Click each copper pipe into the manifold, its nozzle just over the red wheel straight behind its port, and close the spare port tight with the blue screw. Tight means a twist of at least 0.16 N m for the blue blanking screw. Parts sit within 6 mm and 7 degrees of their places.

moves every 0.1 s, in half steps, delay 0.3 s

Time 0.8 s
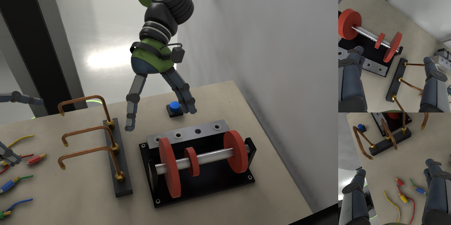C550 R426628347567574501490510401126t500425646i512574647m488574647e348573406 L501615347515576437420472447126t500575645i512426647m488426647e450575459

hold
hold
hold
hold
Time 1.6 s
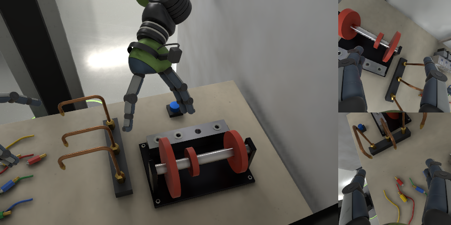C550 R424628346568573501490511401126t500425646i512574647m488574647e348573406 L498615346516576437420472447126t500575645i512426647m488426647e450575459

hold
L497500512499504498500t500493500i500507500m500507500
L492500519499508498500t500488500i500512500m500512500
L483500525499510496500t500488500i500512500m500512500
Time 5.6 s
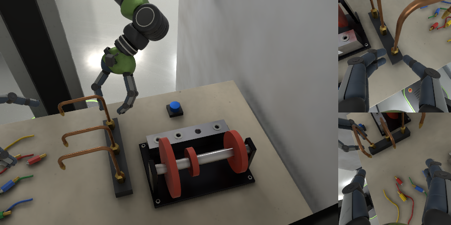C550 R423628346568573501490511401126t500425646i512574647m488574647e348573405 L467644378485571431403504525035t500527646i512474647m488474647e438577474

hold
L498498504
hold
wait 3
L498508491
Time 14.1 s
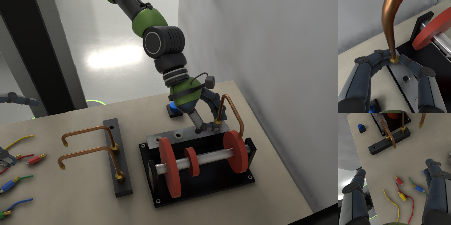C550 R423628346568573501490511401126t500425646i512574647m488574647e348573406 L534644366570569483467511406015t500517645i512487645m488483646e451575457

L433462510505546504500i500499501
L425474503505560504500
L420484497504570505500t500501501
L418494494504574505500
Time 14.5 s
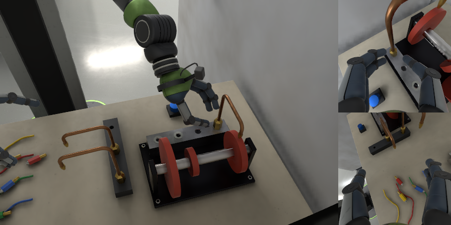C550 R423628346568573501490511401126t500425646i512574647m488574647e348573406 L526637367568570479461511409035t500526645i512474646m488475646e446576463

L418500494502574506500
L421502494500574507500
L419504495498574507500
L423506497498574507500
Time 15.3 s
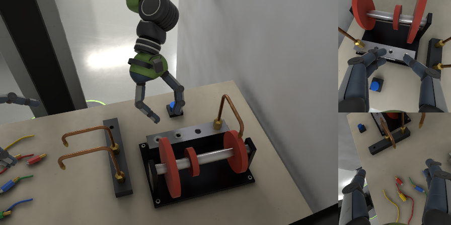C550 R423628346568573501490511401126t500425646i512574647m488574647e348573405 L500635365533573441408510462036t500528646i512474647m488474646e442577469

L429510495498574507500
L434516492498572507500
L442522483498568507500
L453528477498556507500
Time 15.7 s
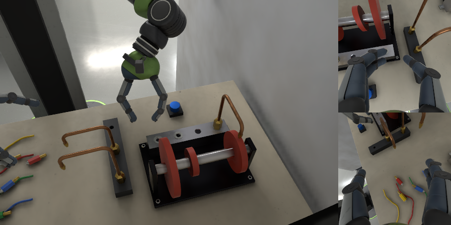C550 R423628346568573501490511401126t500425646i512574647m488574647e348573405 L487637364503573432400507503036t500528646i512474647m488474646e446576465

L467532472498540504500
L478528477500524503500
L488516487
L494506495
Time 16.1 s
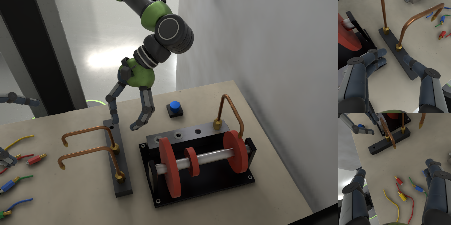C550 R423628346568573501490511401126t500425646i512574647m488574647e348573406 L477640361475571435409504540036t500528646i512474647m488474646e454574455

hold
hold
hold
L494508492
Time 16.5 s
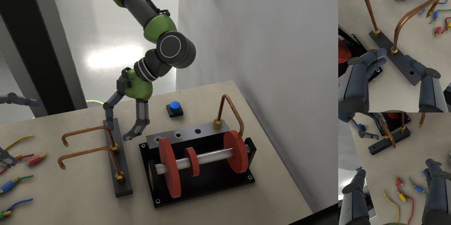C550 R423628346568573501490511401126t500425646i512574647m488574647e348573406 L474644358467571437413503550036t500528646i512474647m488474646e458572448

L488518481
L485526474
L484530472
L485526476499500498500
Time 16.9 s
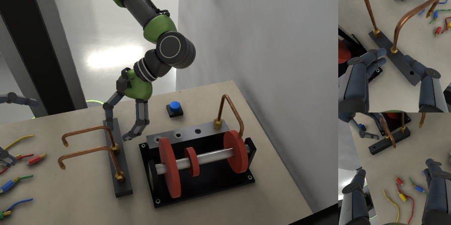C550 R423628346568573501490511401126t500425646i512574647m488574647e348573406 L474644358467571438413503550036t500528646i512474647m488474646e458571448

L487520482t500495500i500504500m500504500
L492514489t500487500i500512500m500512500
L494508495
L496504498t500495498i500504499m500503499
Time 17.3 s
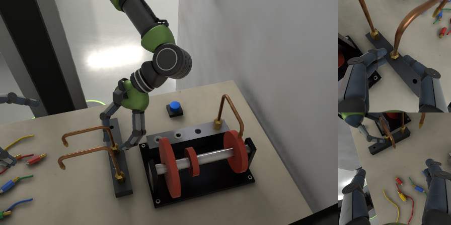C550 R423628346568573501490511401126t500425646i512574647m488574647e348573406 L471649353467571438413503550036t500528646i512474647m488474646e461569442

Lt500486494i500512496m500511496
Lt500479489i500516493m500517493
Lt500475488i500520492m500520492
Lt500474486i500521491m500524490
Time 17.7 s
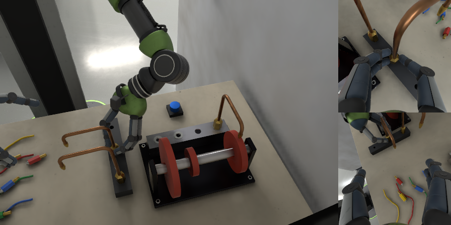C550 R423628346568573501490511401126t500425646i512574647m488574647e348573406 L470651351467571437413504550016t500517646i512484647m488483647e461568440

Lm500524489
Lt500476487
Lt500477488i500519492m500524490
Lt500478489i500518492m500523490
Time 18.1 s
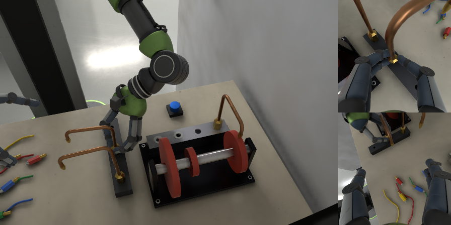C550 R423628346568573501490511401126t500425646i512574647m488574647e348573406 L470651351467571437413504550009t500512643i512488645m488484646e462568440

hold
Lt500479490i500517493m500522491
Lt500480490i500516493m500521491
L498490501t500481491
L498476501i500515493m500520491
L498462501500498500500
L498456504499492498500
L504454505498480497500
L512454509495466494500t500482492m500520492
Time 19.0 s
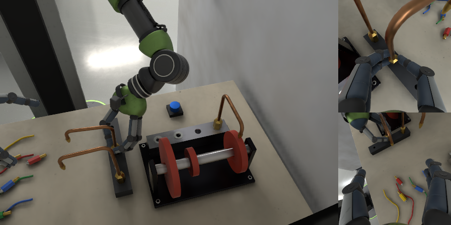C550 R423628346568573501490511401126t500425646i512574647m488574647e348573406 L470650351467571437413504550009t500513643i512488645m488484646e461568440

L526454515495450494500
L542458523495438494500
L555464531498432497500i500514494m500519492
L562468534499428498500
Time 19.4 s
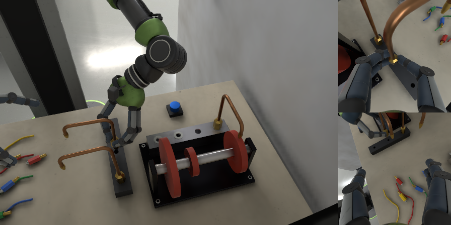C550 R423628346568573501490511401126t500425646i512574647m488574647e348573406 L471644351472571435410505544009t500513643i512488645m488484646e456572448

L565472534499428498500t500483492
L564474530499426498500
L564476522499428498500
L561476512500428500500
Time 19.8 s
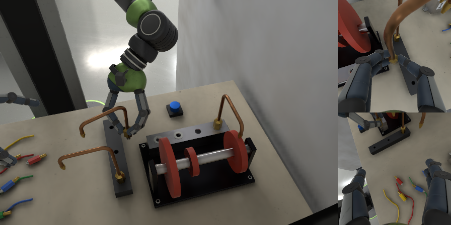C550 R423628346568573501490511401126t500425646i512574647m488574647e348573406 L480637355501571429401509507010t500513644i512488645m488484646e447576462

L561478502500428500500
L559480496499426498500
L560484493499426498500
L558488492499428498500
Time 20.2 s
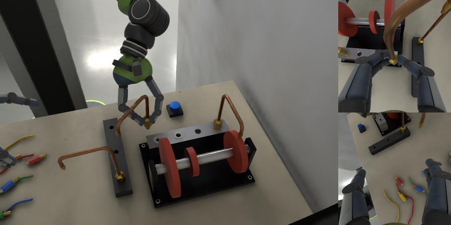C550 R423628346568573501490511401126t500425646i512574647m488574647e348573405 L491634360530571436406509467010t500513643i512488645m488484646e441577470

L554498492499432498500
L542512493499436498500t500484493i500513494
L528524497497448500500
L515530496496462498500
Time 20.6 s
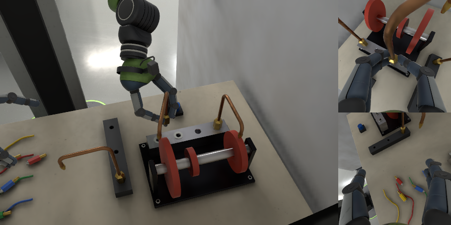C550 R423628346568573501490511401126t500425646i512574647m488574647e348573405 L502631359553571454428510432010t500513643i512488645m488484646e441577470

L504528499497478500500
L500518500499488498500
hold
hold
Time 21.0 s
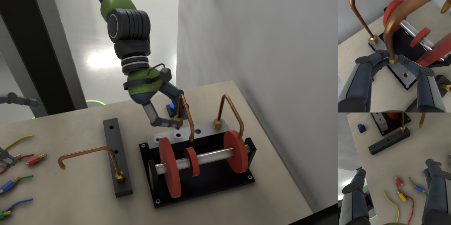C550 R423628346568573501490511401126t500425646i512574647m488574647e348573406 L509634359565571473453509412010t500513644i512488645m488484646e443577466

hold
hold
L498504501500502497500
L498512501502502496500
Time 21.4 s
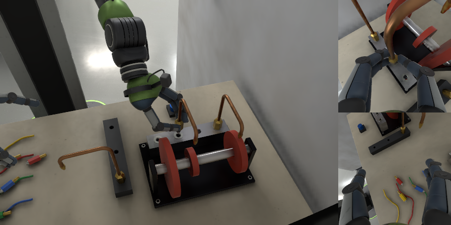C550 R423628346568573501490511401126t500425646i512574647m488574647e348573406 L509637359567570476458509410010t500513644i512488645m488484646e443577464

L498518501504502495500
L498522501
L498522501
L498520501
L498520501
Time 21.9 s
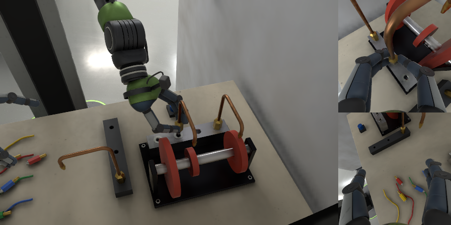C550 R423628346568573501490511401126t500425646i512574647m488574647e348573406 L509639358568570476457511410010t500513644i512488645m488484646e443576464

L500520503
L500520503
L500520503
L498522501
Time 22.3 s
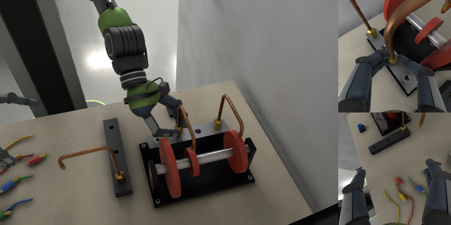C550 R423628346568573501490511401126t500425646i512574647m488574647e348573406 L509642358568569476457512411010t500513644i512488645m488484646e444576463

L500526503
Li500514494m500520491
L500522503t500481491i500515494m500518493
L500514503t500480490i500517493m500519493
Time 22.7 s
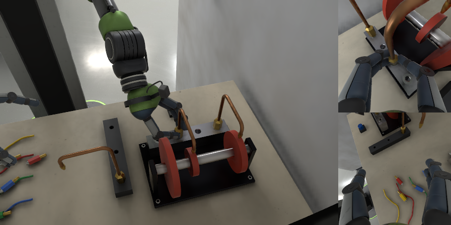C550 R423628346568573501490511401126t500425646i512574647m488574647e348573406 L509644358569569476457512410010t500513643i512488645m488484646e444576462

L499504506t500479489i500518492m500521492
L499494506t500478488
L499488506m500522491
hold
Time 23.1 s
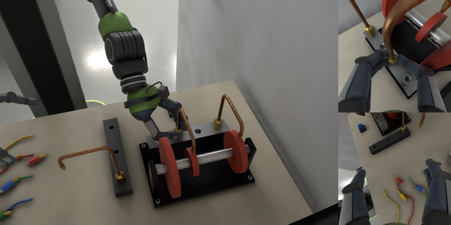C550 R423628346568573501490511401126t500425646i512574647m488574647e348573405 L509645358569568476457512410009t500512643i512487645m488484646e444576461

L498488504
hold
hold
Lt500478489i500515493m500520492
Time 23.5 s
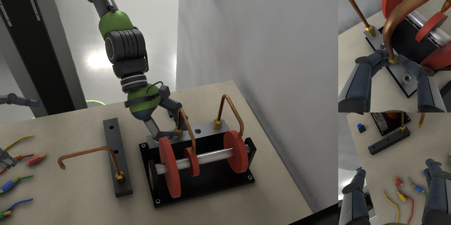C550 R423628346568573501490511401126t500425646i512574647m488574647e348573405 L509644358568570477457512411009t500512643i512488645m488484646e444576462

hold
L500492503t500489495i500507497m500510496
L498496501t500500499i500500501m500500499
L498498501t500501500i500498500m500498500
Lt500502500i500497500m500497500
L489492506t500503500i500496500m500497500
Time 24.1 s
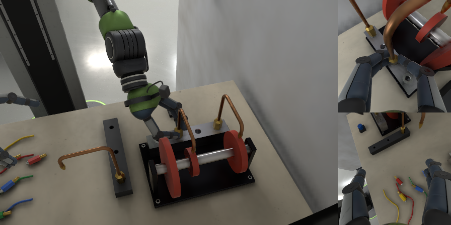C550 R423628346568573501490511401126t500425646i512574647m488574647e348573406 L509644358568570477457512411009t500513644i512489645m488484646e444576462

L476476511t500509500i500489500m500492500
L460460517500506500500t500511501i500489501
L452452519501514502500t500508501
L448456514504530502500t500505501
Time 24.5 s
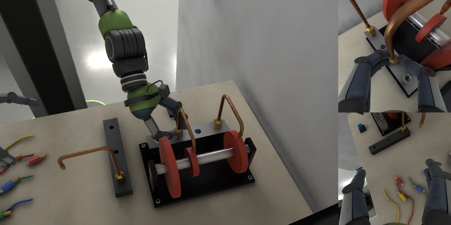C550 R423628346568573501490511401126t500425646i512574647m488574647e348573406 L509644358568569476457512410015t500516644i512486646m488481646e444576462

L446464501504546502500t500502501i500497500
L445476486505562504500
L445488473504570505500
L448496467499576506500
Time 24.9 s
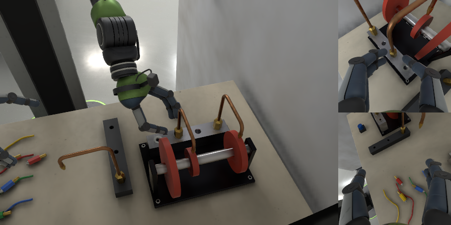C550 R423628346568573501490511401126t500425646i512574647m488574647e348573406 L502637361566570472451512414033t500526645i512476646m488475646e440577469

L450502463498578507500
L453506463496578508500
L455510466496578508500
L459512468493576508500
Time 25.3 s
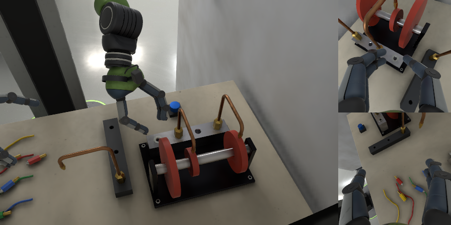C550 R423628346568573501490511401126t500425646i512574647m488574647e348573405 L492635357551572453423513437036t500527645i512474646m488474646e440577471

L461516467493576508500
L464520465493574508500
L470526463495572506500
L476528461495560506500
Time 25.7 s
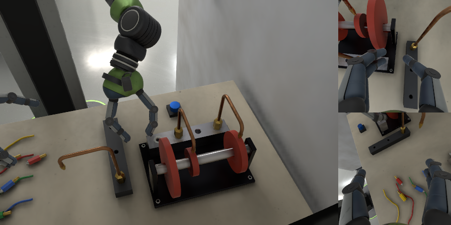C550 R423628346568573501490511401126t500425646i512574647m488574647e348573406 L484636350523572435403509476036t500527645i512474646m488474646e445576463

L481532462496542505500
L487526470498524504500
L492516483
hold
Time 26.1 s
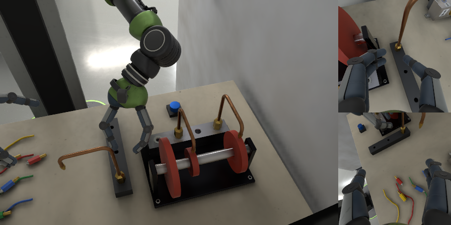C550 R423628346568573501490511401126t500425646i512574647m488574647e348573406 L479641344493570429401505515036t500527645i512474646m488474646e455572449

hold
hold
hold
L496510488502500499500
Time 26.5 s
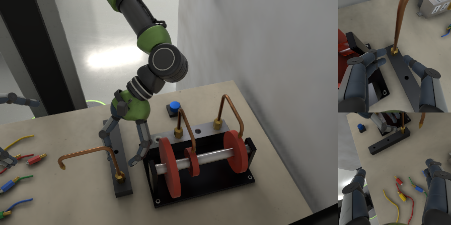C550 R423628346568573501490511401126t500425646i512574647m488574647e348573406 L477644339484568429403504526036t500527645i512474646m488474646e460569441

L494520475
L491528467
L491530467
L492524476
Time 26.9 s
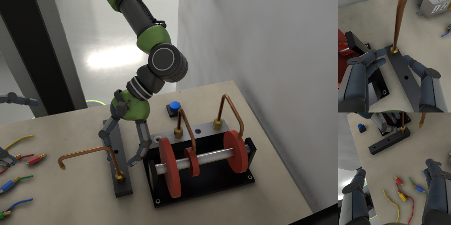C550 R423628346568573501490511401126t500425646i512574647m488574647e348573406 L477645339484569429403504526036t500527645i512474646m488474646e460568440

L494516485t500496500i500503500m500504500
L494508492t500488500i500511500m500511500
L496504495m500511500
Lt500498500i500501500m500501500
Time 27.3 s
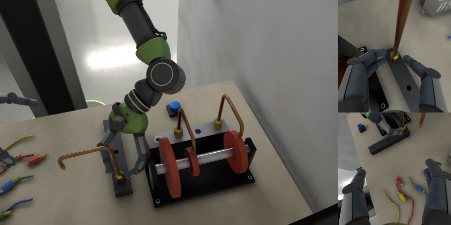C550 R423628346568573501490511401126t500425646i512574647m488574647e348573406 L476649334484569430403504526036t500527645i512474646m488474646e464563431

Lt500492497i500506498m500507498
Lt500483492i500513495m500514495
L498498501t500471485i500523491m500524491
Lt500472484i500522491m500524489
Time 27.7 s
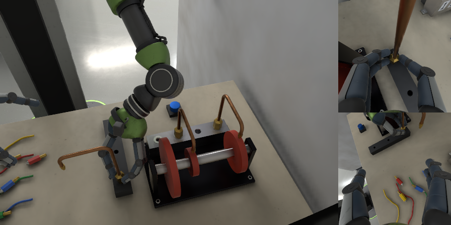C550 R423628346568573501490511401126t500425646i512574647m488574647e348573406 L476651332484569430403504526017t500517646i512483646m488482647e466561427

Lt500476488i500517493m500524490
Lt500482492i500511496m500519492
Lt500481491i500512495m500521491
Lt500479489i500515494m500523490
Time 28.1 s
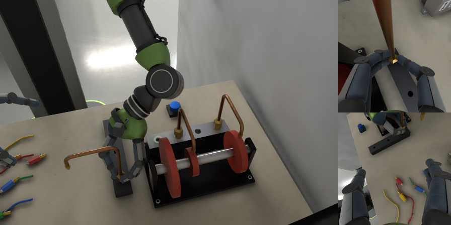C550 R423628346568573501490511401126t500425646i512574647m488574647e348573406 L476651332484569430403504526010t500512643i512488644m488484646e466560427

Lt500476487i500517493m500524489
Lt500477488i500516493
hold
hold
Lt500478489i500515494m500523490
L495496504
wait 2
L498496504500500500500t500480490i500514494m500523490
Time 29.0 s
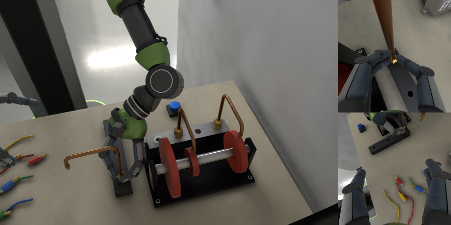C550 R423628346568573501490511401126t500425646i512574647m488574647e348573406 L476651332484569430403504526010t500513643i512488645m488484646e466560427

hold
hold
hold
L497484502
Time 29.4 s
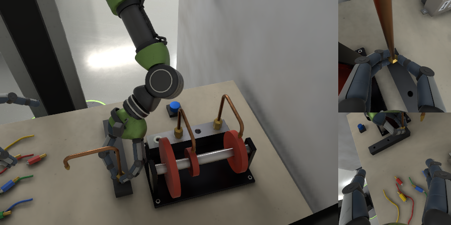C550 R423628346568573501490511401126t500425646i512574647m488574647e348573406 L475651332484569430403504526010t500512643i512488645m488484646e466561427

L497470502
L497460502500496500500
L498456504500490497500
L499454506499476496500
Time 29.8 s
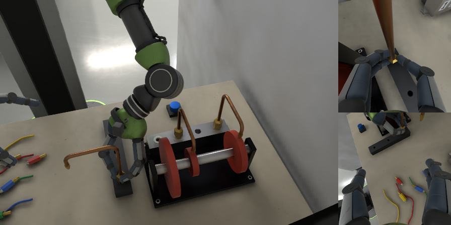C550 R423628346568573501490511401126t500425646i512574647m488574647e348573406 L475651332484569430403504526010t500512643i512488645m488484646e465561428

L505452506500462493500t500483492i500512495m500520491
L511454514498446494500t500482492m500521491
L518454521498436494500t500481491i500514494m500522490
L524458529498430497500
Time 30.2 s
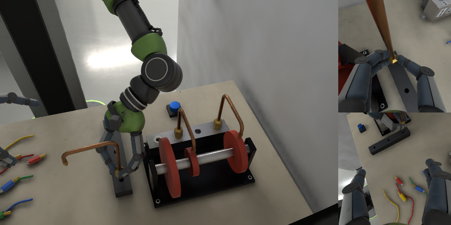C550 R423628346568573501490511401126t500425646i512574647m488574647e348573406 L475645332489570429402505521009t500512643i512488645m488484646e460567436

L528462534499428498500
L531466539499428498500
L534470542499428498500
L536472545499428498500
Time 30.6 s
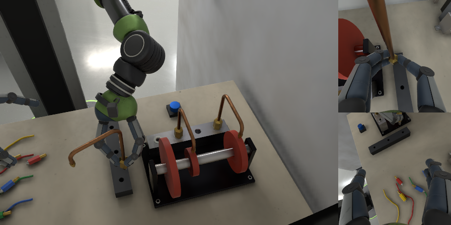C550 R423628346568573501490511401126t500425646i512574647m488574647e348573406 L479638335514570430401509488010t500513643i512488645m488484646e450574450

L537474547497428500500
L539478549497428500500
L537484547497432500500
L536492545497436500500
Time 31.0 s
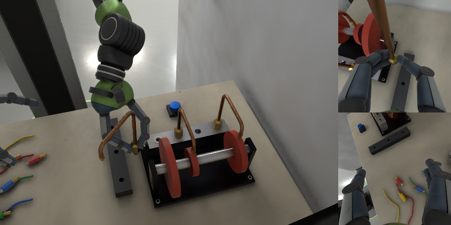C550 R423628346568573501490511401126t500425646i512574647m488574647e348573406 L485633342541570442414510450010t500513643i512488645m488484646e444576461

L533500541499440498500
L526512535499446498500t500482491i500513494
L519522526500452500500
L512530516497464500500
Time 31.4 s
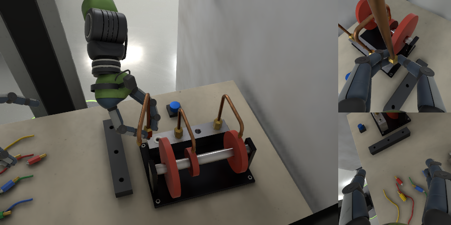C550 R423628346568573501490511401126t500425646i512574647m488574647e348573406 L492630350560570462439509421010t500513643i512488645m488484646e441577466

L506532508498476501500
L501524504500486500500
L498512504500494500500
hold
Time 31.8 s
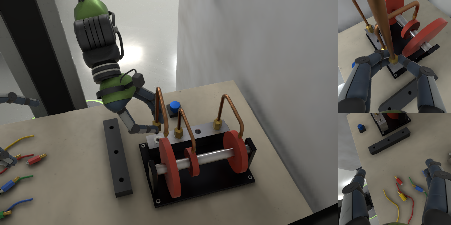C550 R423628346568573501490511401126t500425646i512574647m488574647e348573406 L496634355569570480464509407010t500513643i512488645m488484646e441577464

hold
hold
hold
hold
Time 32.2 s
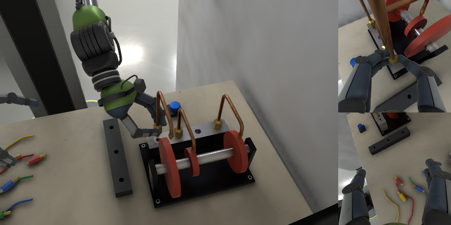C550 R423628346568573501490511401126t500425646i512574647m488574647e348573406 L496637355570570484469509405010t500513643i512488645m488484646e441576463

hold
L501500502
hold
hold
L500498500
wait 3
L498504501502500496500
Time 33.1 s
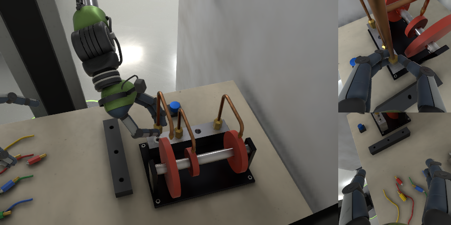C550 R423628346568573501490511401126t500425646i512574647m488574647e348573406 L496637355570570484469509405010t500513643i512488645m488484646e442576463

L497510500504500492500
L497516500504500492500
L499520498504500495500
L498522501t500482492m500523489
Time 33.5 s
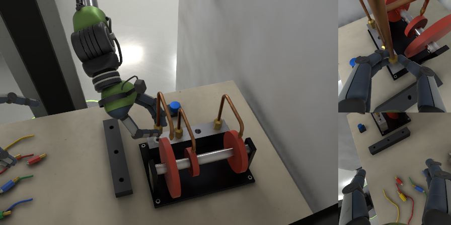C550 R423628346568573501490511401126t500425646i512574647m488574647e348573406 L496638355570569484469509405010t500513643i512488645m488484646e442576462

L498522501
L498522501
L500522503
L498520501
